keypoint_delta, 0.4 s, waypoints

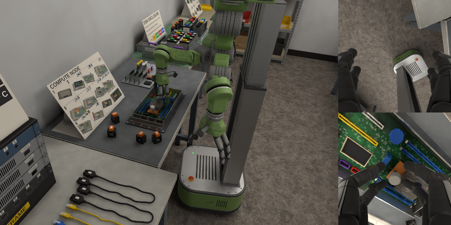R -12 790 1272, 0 100 2, 35 2 -94, 31, tips 19 -23 147, 18 24 146, -18 23 147, -18 -22 146. L 177 684 738, 0 100 0, -73 0 68, 126, tips 18 74 147, 18 -74 147, -18 -74 147, -18 74 147. Base. Camera 863, 2 58 82, 100 -4 0

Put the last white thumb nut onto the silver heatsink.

R488501497491500475507498518t500505500i500490500m500495500r500503500 L500500500 B500500500
